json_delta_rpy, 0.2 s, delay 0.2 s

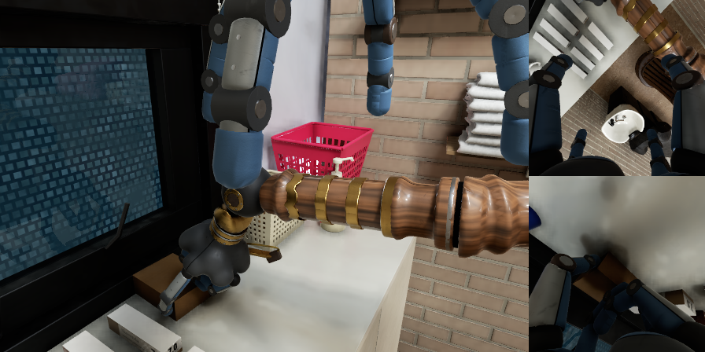R 949 122 1118, 50 -2 -87, 4 100 0, 100, tips 0 -54 183, -26 0 110, 0 65 183, 15 0 140. L 614 288 1518, 0 0 -100, 0 -100 0, 195, tips 0 110 179, 110 0 179, 0 -110 179, -110 0 179. Camera 522 516 1561, 52 -78 -34, -83 -55 0

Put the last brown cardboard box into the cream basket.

{"right": {"position": {"x": -7.3, "y": -1.2, "z": 16.4}, "rotation": {"roll": -0.2, "pitch": -0.3, "yaw": 0.0}, "grip": 0.43, "middle": {"middle_x": 0.4, "middle_y": -1.6, "middle_z": 0.2}}, "left": {"position": {"x": 0.4, "y": 0.1, "z": -0.2}}}
